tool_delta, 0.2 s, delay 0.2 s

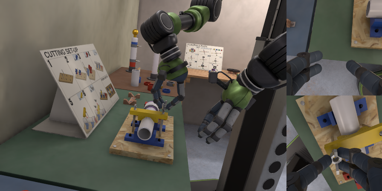R 96 218 613, -4 99 10, -91 -7 40, 7, tips 0 -12 145, 12 12 146, -12 12 146. L 178 221 452, -51 85 -10, 12 18 98, 37, tips 0 28 145, 12 -27 147, -12 -27 147. Base. Camera 1135, 3 31 95, 99 -11 0

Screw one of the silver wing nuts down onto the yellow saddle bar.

R501499513499501500493t500508497i500493497m500491496 L500500500500500500501t500500500i500500500m500500500 B500500500
